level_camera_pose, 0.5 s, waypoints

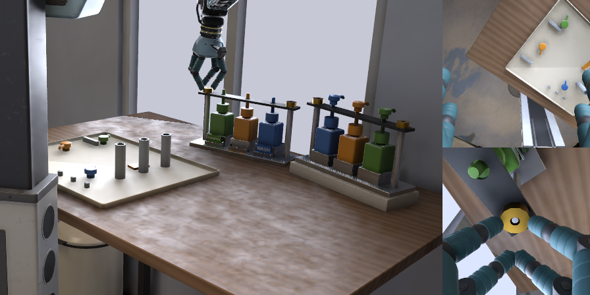R -28 309 1704, -7 99 14, -89 0 -45, 20, tips 18 -19 130, 19 18 131, -19 4 131, -19 -7 130. L -473 26 1594, 0 100 0, 100 0 -9, 112, tips 19 66 131, 19 -66 131, -19 -66 131, -19 66 131. Base. Camera 478, 2 28 96, 100 -6 0
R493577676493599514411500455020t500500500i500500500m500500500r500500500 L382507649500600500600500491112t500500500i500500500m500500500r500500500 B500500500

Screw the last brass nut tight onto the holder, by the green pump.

R495577676500599516400500498003t500505499i499494498m500493496r500507497 L382506648
